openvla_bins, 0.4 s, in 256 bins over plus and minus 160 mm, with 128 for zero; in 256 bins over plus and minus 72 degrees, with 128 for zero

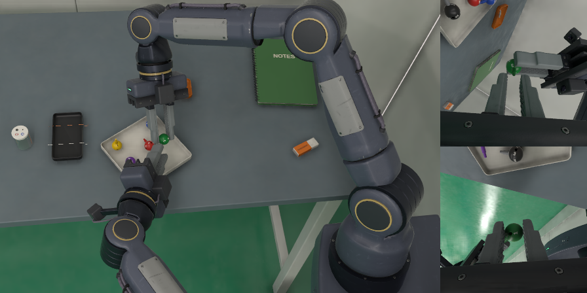R -117 -23 1126, 6 93 36, 87 -23 43, 22. L -119 16 1088, 19 -65 74, -27 -76 -60, 15. Camera 1091, 9 -53 -84

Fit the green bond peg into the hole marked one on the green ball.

128 128 128 128 128 128 1 131 120 138 128 125 131 35
